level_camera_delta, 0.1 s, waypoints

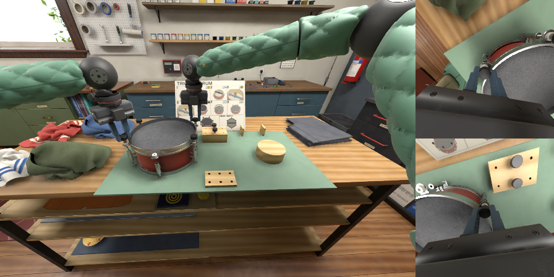R -57 269 596, 0 100 0, 100 0 3, 24. L -309 269 437, 0 100 0, 63 0 78, 24. Base. Head 1 32. Camera 423, 0 54 84, 100 0 0

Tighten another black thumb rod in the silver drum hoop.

R500500498500557500476 L500499499500558500476 B500500500 E501500
